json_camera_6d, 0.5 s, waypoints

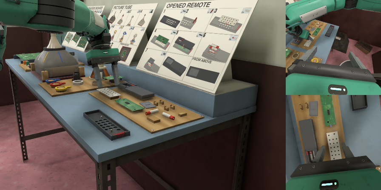R -123 -42 932, 19 98 -1, -83 16 -54, 57. L -402 -219 856, 59 72 -37, -71 25 -66, 110. Camera 292, 0 -95 -30
{"right": {"position": [-0.123, -0.042, 0.932], "rotation": [0.524, -0.109, -0.845, -0.830, 0.160, -0.535], "gripper": 0.057}, "left": {"position": [-0.402, -0.219, 0.856], "rotation": [0.383, -0.647, -0.659, -0.713, 0.246, -0.656], "gripper": 0.110}}

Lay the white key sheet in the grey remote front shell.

{"right": {"position": [-0.123, -0.021, 0.935], "rotation": [0.524, -0.109, -0.845, -0.830, 0.160, -0.535], "gripper": 0.057}, "left": {"position": [-0.402, -0.219, 0.856], "rotation": [0.382, -0.646, -0.660, -0.713, 0.248, -0.656], "gripper": 0.110}}
